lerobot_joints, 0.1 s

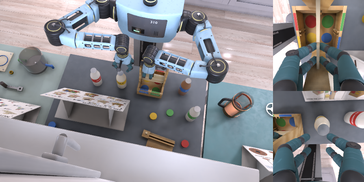R joints 99 40 -93 139 -83 87 9, 282 -87 206, 1 -1 -100, -1 -100 1, 36, tips 19 -26 131, 19 26 131, -19 26 131, -19 -26 131. L joints 94 31 -99 135 -92 82 103, 269 52 155, -3 0 -100, 100 -2 -3, 0, tips 19 7 130, 19 -8 131, -19 -8 131, -19 7 131. Torso joints 717. Base. Camera 836 90 1286, -37 -7 -93, -21 98 1
{"right_j1.pos": 99.2, "right_j2.pos": 39.9, "right_j3.pos": -92.7, "right_j4.pos": 139.1, "right_j5.pos": -83.4, "right_j6.pos": 87.2, "right_j7.pos": 9.3, "right_grip.pos": 32, "right_thumb_x.pos": 18.6, "right_thumb_y.pos": -26.0, "right_thumb_z.pos": 131.3, "right_index_x.pos": 18.6, "right_index_y.pos": 26.0, "right_index_z.pos": 131.3, "right_middle_x.pos": -18.6, "right_middle_y.pos": 26.0, "right_middle_z.pos": 131.3, "right_ring_x.pos": -18.6, "right_ring_y.pos": -26.2, "right_ring_z.pos": 131.3, "left_j1.pos": 93.6, "left_j2.pos": 30.7, "left_j3.pos": -99.3, "left_j4.pos": 134.9, "left_j5.pos": -91.5, "left_j6.pos": 82.0, "left_j7.pos": 103.0, "left_grip.pos": 0, "left_thumb_x.pos": 18.6, "left_thumb_y.pos": 6.8, "left_thumb_z.pos": 130.0, "left_index_x.pos": 18.6, "left_index_y.pos": -8.4, "left_index_z.pos": 130.5, "left_middle_x.pos": -18.6, "left_middle_y.pos": -8.2, "left_middle_z.pos": 130.6, "left_ring_x.pos": -18.6, "left_ring_y.pos": 6.9, "left_ring_z.pos": 130.5, "t1.pos": 717.3, "forward.pos": 0.0, "left.pos": 0.0, "turn_left.pos": 0.0}

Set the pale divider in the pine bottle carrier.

{"right_j1.pos": 99.2, "right_j2.pos": 39.9, "right_j3.pos": -92.7, "right_j4.pos": 139.1, "right_j5.pos": -83.4, "right_j6.pos": 87.2, "right_j7.pos": 9.3, "right_grip.pos": 32, "right_thumb_x.pos": 18.6, "right_thumb_y.pos": -26.0, "right_thumb_z.pos": 131.3, "right_index_x.pos": 18.6, "right_index_y.pos": 26.2, "right_index_z.pos": 131.3, "right_middle_x.pos": -18.6, "right_middle_y.pos": 26.2, "right_middle_z.pos": 131.3, "right_ring_x.pos": -18.6, "right_ring_y.pos": -26.2, "right_ring_z.pos": 131.3, "left_j1.pos": 92.9, "left_j2.pos": 30.5, "left_j3.pos": -100.4, "left_j4.pos": 134.7, "left_j5.pos": -92.9, "left_j6.pos": 81.4, "left_j7.pos": 103.1, "left_grip.pos": 0, "left_thumb_x.pos": 18.6, "left_thumb_y.pos": -16.3, "left_thumb_z.pos": 116.0, "left_index_x.pos": 18.6, "left_index_y.pos": 29.1, "left_index_z.pos": 100.8, "left_middle_x.pos": -18.6, "left_middle_y.pos": 29.7, "left_middle_z.pos": 99.7, "left_ring_x.pos": -18.6, "left_ring_y.pos": -29.1, "left_ring_z.pos": 101.5, "t1.pos": 717.3, "forward.pos": -0.1, "left.pos": -0.1, "turn_left.pos": 0.0}
